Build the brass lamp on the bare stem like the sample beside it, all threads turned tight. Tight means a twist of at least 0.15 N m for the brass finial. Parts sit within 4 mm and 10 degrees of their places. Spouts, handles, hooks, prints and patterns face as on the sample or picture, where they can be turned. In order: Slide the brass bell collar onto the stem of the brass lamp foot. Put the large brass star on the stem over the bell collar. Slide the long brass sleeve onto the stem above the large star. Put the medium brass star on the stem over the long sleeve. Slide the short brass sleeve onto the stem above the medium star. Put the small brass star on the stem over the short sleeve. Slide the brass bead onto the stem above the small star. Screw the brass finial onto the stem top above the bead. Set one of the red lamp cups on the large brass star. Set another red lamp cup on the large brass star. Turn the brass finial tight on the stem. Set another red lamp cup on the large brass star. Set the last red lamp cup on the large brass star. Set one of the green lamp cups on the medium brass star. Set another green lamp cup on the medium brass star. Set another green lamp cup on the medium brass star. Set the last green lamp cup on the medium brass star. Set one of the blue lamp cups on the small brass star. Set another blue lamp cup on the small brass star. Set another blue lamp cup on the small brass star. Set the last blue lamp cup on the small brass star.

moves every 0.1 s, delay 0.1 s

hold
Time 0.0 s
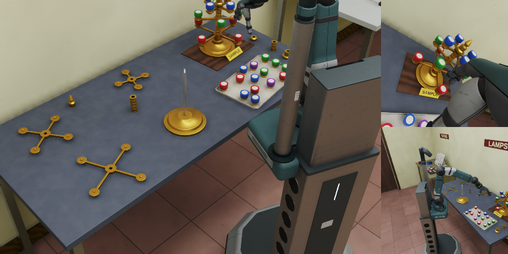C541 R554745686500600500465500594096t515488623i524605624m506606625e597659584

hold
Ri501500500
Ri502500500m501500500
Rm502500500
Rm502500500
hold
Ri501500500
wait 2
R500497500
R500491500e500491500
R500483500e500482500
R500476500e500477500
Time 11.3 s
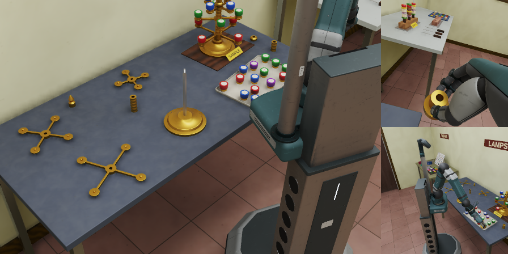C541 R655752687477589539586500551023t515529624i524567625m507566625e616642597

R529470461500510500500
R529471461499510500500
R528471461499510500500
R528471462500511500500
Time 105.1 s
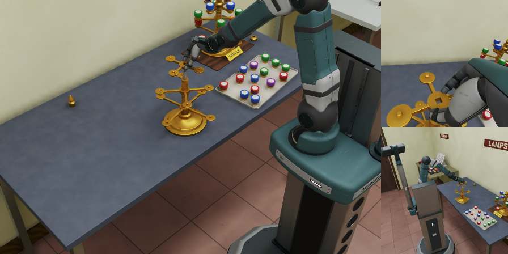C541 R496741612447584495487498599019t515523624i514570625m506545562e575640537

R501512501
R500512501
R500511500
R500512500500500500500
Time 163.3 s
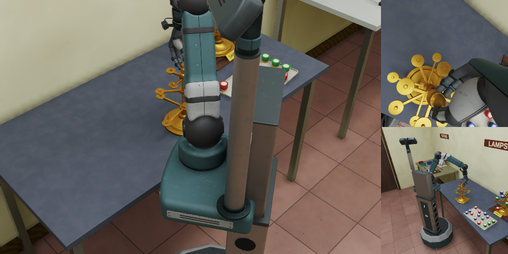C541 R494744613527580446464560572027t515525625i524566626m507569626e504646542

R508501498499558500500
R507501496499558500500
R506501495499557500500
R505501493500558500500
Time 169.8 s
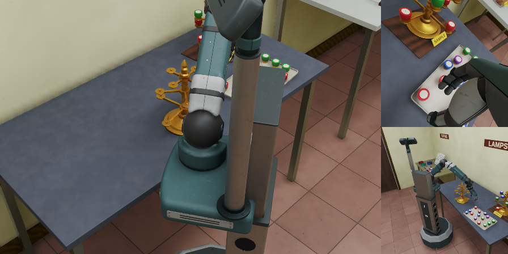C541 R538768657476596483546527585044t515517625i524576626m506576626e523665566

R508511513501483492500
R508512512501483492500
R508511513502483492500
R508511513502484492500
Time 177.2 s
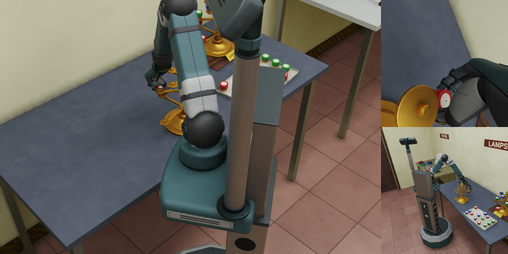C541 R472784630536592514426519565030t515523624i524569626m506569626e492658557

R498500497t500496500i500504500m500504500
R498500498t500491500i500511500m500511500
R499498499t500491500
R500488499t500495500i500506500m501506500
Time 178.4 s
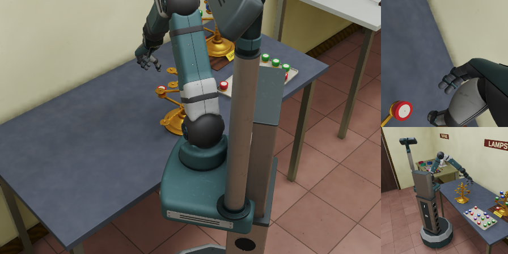C541 R466755634535592519423517562041t515520624i524576625m506576625e496646541

R531454493503505500500
R535457491503506500500
R535460491503506500500
R532466492502505500500
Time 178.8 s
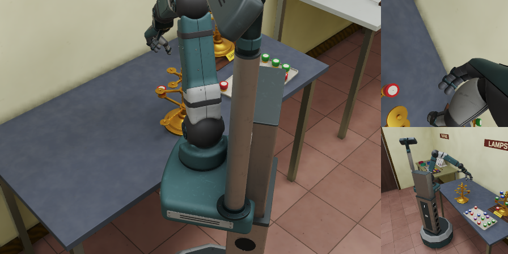C541 R478736631536591521428513568044t515517624i524576625m506576625e503640526

R526474494501504499500
R515486497
R506495500500501500500
R502500501
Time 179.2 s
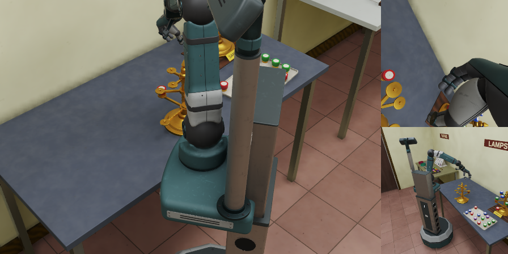C541 R487726628537591521431512571044t515517624i524576625m506576625e505639520

hold
hold
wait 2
R501501500
hold
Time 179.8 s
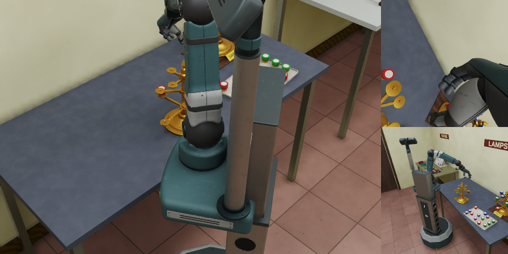C541 R487727629537591520431512572044t515517624i524576625m506576625e505639520

R500500500
hold
hold
B500500502
B499500509
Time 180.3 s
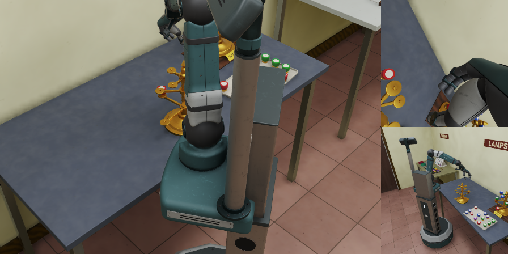C541 R487727628537591520431512572044t515517624i524576625m506576625e505639520

B497500518
B495500529
B493500538
R499500500 B492500547
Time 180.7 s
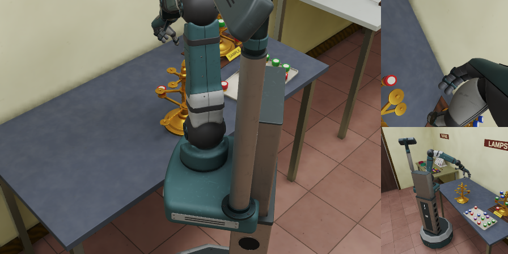C541 R479727625536591523426512566044t515517624i524576625m506576625e506639518

B491500554
B490499562
B489499568
R500500499 B488499573
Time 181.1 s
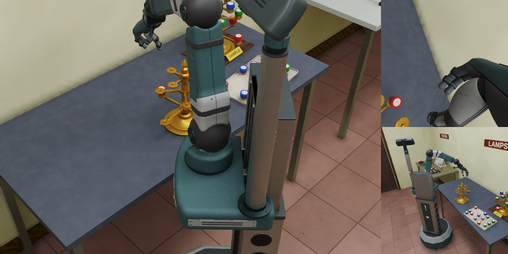C541 R464727616532591528417512554044t515517624i524576625m506576625e506639516

B487499577
B486499580
B486499582
B486499583
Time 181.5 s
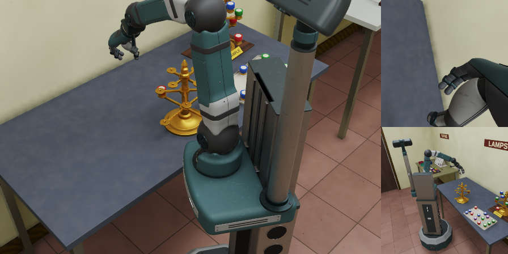C541 R443727596523591535406512531044t515517624i524576625m506576625e510639510

B486499583
B486499581
B487499577
B488499573
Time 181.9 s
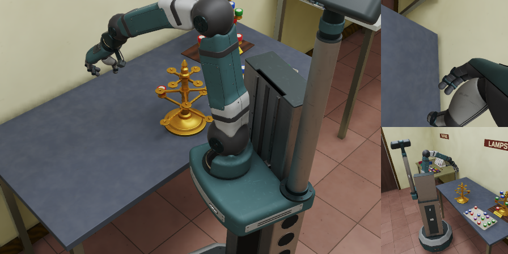C541 R428727574514591540401512507044t515517624i524576625m506576625e514639506

B489499569
B489499563
B490499556
B492499548
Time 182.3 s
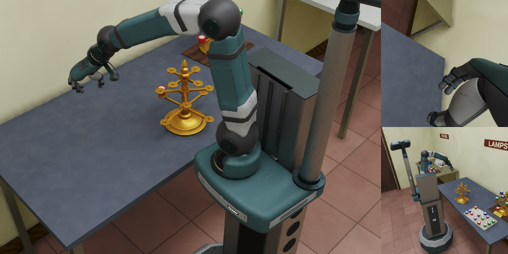C541 R421727556507591542401512490044t515517624i524576625m506576625e517639504

R500500500 B494500539
R499500500 B495500530
R500500501 B496500521
B498500511
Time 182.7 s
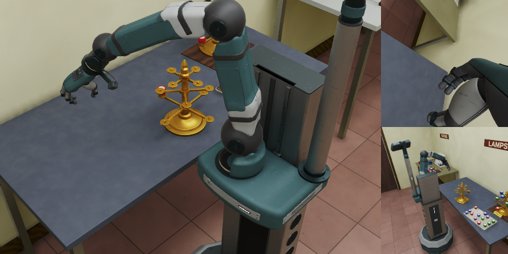C541 R418727544502591542403512479044t515517624i524576625m506576625e520639502

B498500502
B493500496
R500500501 B485500491
B476500485
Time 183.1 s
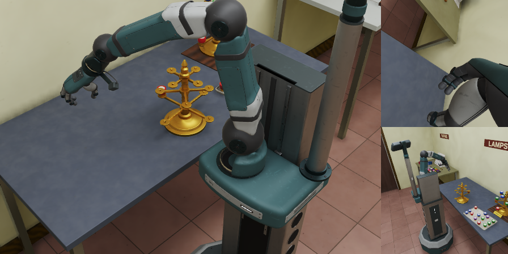C541 R420727546502590543403512480044t515517624i524576625m506576625e522639505

B468500480
B461501476
R501499500500500500500 B455501471
R501499501 B448501469
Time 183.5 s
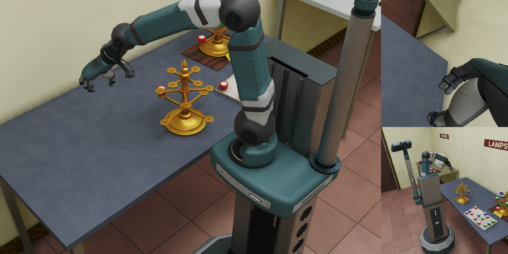C541 R432727563505590542402512485044t515517624i524576625m506576625e529639513

B443502467
B438502463
R501500501 B434502461
B430502460
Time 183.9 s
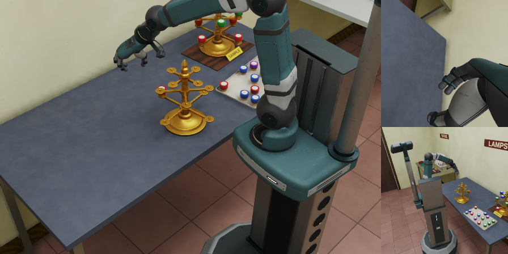C541 R460727595510590541401512497044t515517624i524576625m506576625e553639536

B429503458
B428503457
B427503458
B428503459
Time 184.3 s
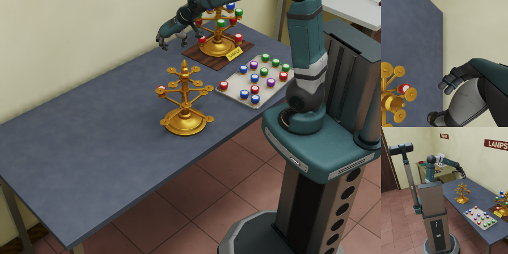C541 R495727626515590540401512509044t515517624i524576625m506576625e580639556

B429503459
B432503461
B436502464
B440502466
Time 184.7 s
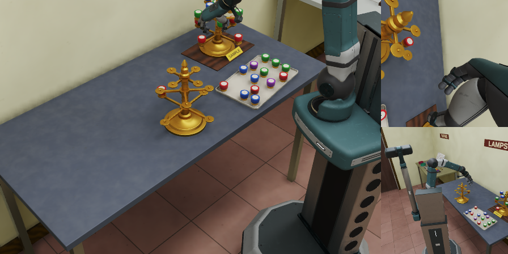C541 R531727650519591538403512521044t515517624i524576625m506576625e607639571

B445502468
B451502471
B457501476
R499500499 B464501480
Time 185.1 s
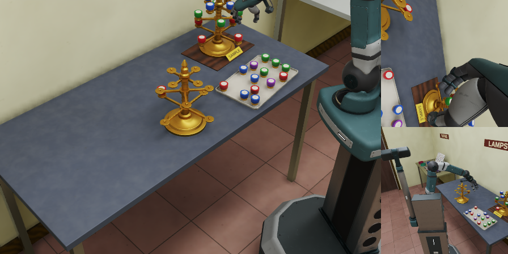C541 R559727666523591536405512529044t515517624i524576625m506576625e628639580

B472501484
R499500499 B480501489
B488501494
hold
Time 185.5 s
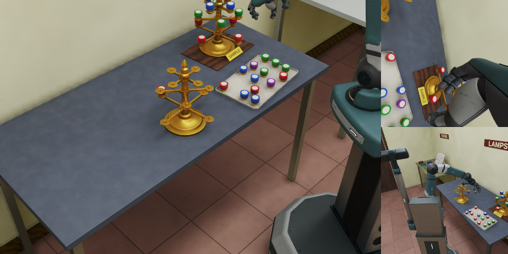C541 R572727671524591535406512533044t515517624i524576625m506576625e637639583

hold
hold
hold
hold
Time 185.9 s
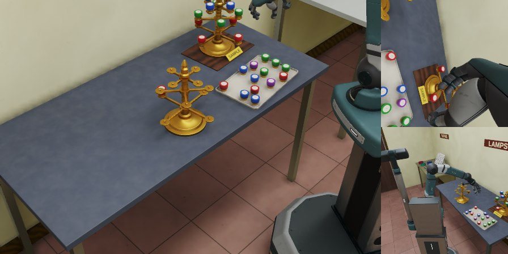C541 R572727671524591535406512533044t515517624i524576625m506576625e637639583

hold
hold
R507514501501501501500 B500500500
R514529503503502501500
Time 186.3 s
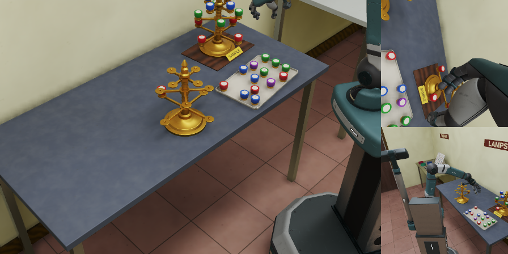C541 R573729671524590535406512534044t515517624i524576625m506576625e637639583

R519540504504502501500
R521546505504503501500
R523549505504503501500
R523550505505503502500
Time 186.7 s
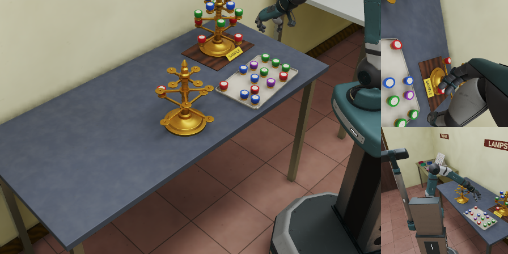C541 R581747673524589539408508538044t515517624i524576625m506576625e634640589

R523550505505504502500
R523550505504504501500
R523550505504504501500
R523550505505503501500
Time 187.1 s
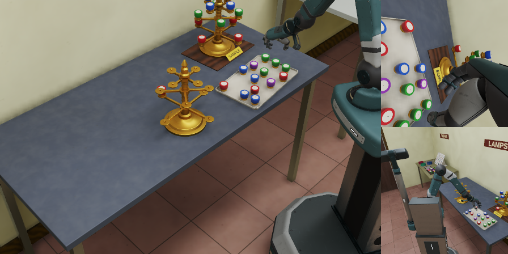C541 R590766675524587543410504543044t515517624i524576625m506576625e630644598

R522550504505503500500
R520550504504503500500
R514543503503502501500
R508533502502502500500
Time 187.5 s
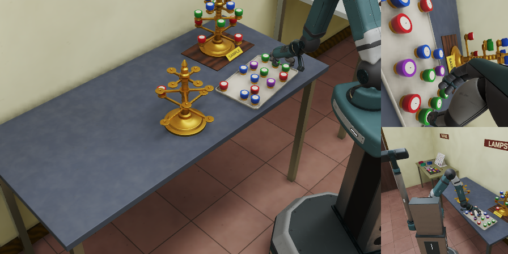C541 R599789677526584548412500547044t515517624i524576625m506576625e623658620

R504519501
R501507500500500500500
hold
hold
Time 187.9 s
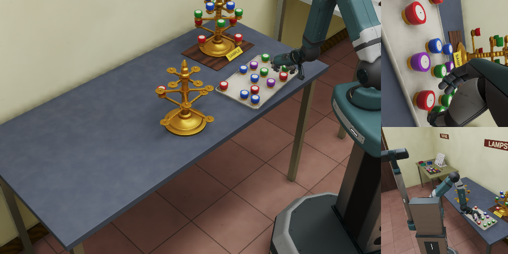C541 R600794677526584548412500548044t515517624i524576625m506576625e621662624

hold
hold
R501508504500501500500
R502516507
R501520506
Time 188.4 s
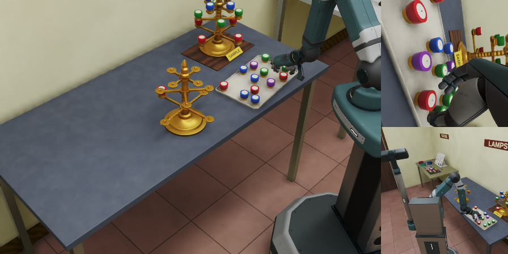C541 R600797679526584548413500548044t515517624i524576625m506576625e620665627

R500517502t500505500i500494500m500495500
R500511500t500501500i500499500m500499500
R500505500t501507500i500497500m500497500
Rt500503500i500495500m500496500
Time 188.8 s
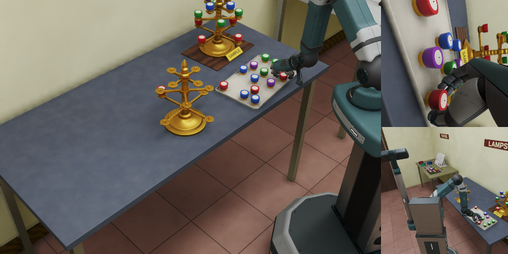C541 R600802679527584548413500549039t515520624i524573625m506574625e619669630

R500500500t500503500i500495500
Rt500503500i500495500m500496500
Rt500499500i500501500m500495500
R500498500t500504499i500497499m500498499
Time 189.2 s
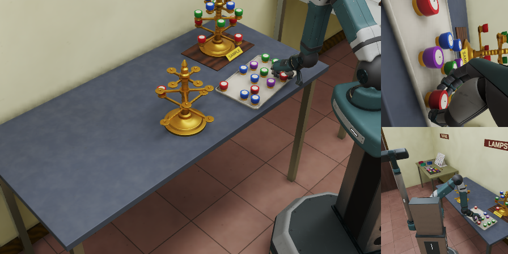C541 R600802679527584548413500549033t515521624i524570626m506569625e619669631

R500486500t501512498i499494499m500496499
R499472498t501518496i499491498m500494497
R493468491500498500500t501514497i499493499m500495498
R484471482500494500500t501514497m499494498
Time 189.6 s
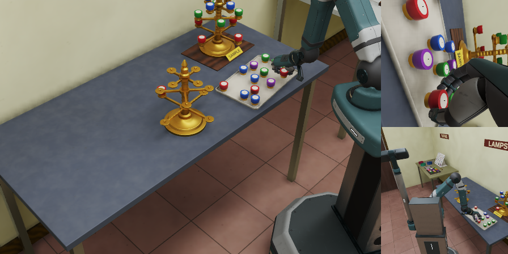C541 R599793678526584548412500547031t515523624i524569625m507569625e621661624

R472479472500491500500t501516496i499491498m499493498
R465485463500488500500t501518496
R461490459500486500500i499490497m500492497
R460493458500485500500t501519495i499489497m500491497
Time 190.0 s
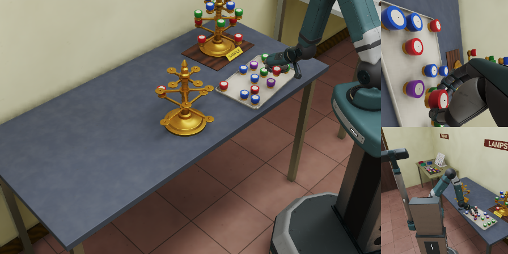C541 R585786664518584552405500532030t515524624i524569625m506569625e617655613

R459495458500485500500
R459496458500485500500
R460496456499485500500
R461496455499485501500
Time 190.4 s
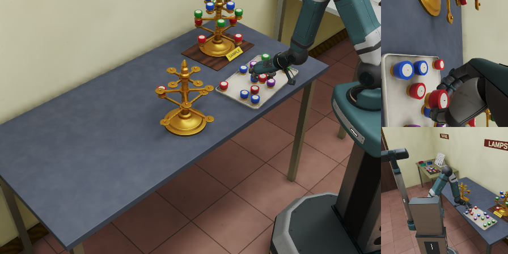C541 R569784647507584554401501511030t515524624i524569625m506569625e611653603

R462495454500485501500
R463494452500485500500
R465494451500485500500
R466494450500485500500
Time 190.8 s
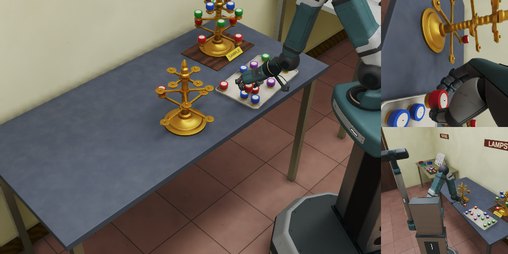C541 R555782631496584555400500492030t515524624i524569625m506569625e607652596

R465494451500485500500
R464493451499486500500
R462491454499487501500
R460491457500487501500
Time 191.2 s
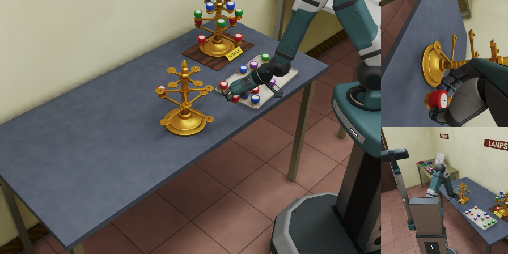C541 R538779610483584552405500469030t515524624i524569625m506569625e604650584

R457492460500488500500
R456494464499490500500
R464501473499493500500
R475508481500495501500
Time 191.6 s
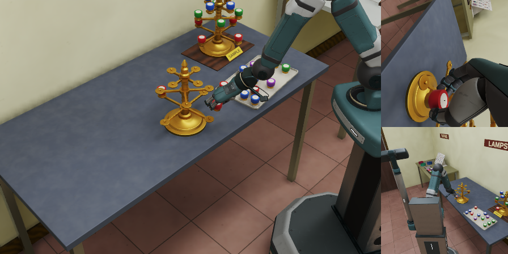C541 R521777596477584549410501456030t515524624i524569625m506569625e599653579

R487507490
hold
hold
hold
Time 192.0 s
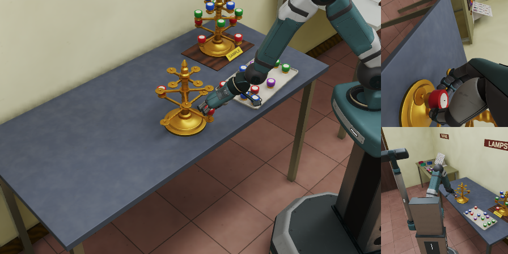C541 R518779594475584549411500454030t515524624i524569625m506569625e596655578

R500500499
hold
R500499499t503519495
hold
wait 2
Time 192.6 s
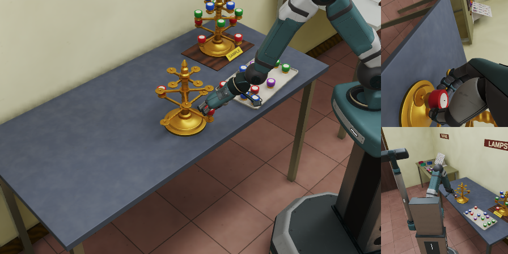C541 R518779593475584549411500454030t516524624i524569625m506569625e596655578

R499502500496503498500
R498504499493506497500
R498505499493506498500
R499505500495505498500
